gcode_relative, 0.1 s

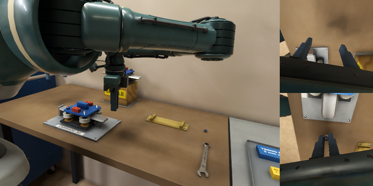R 306 -165 108, -1 -1 -100, 95 31 -1, 12. L 387 201 152, 0 0 -100, 97 -26 0, 70. Base. Camera -208 -482 365, 87 38 -32, 41 -91 6

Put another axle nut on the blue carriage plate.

T1 G91 G1 X-7.6 Y21.6 Z2.1 A-0.1 B0.0 C2.4 S0.0
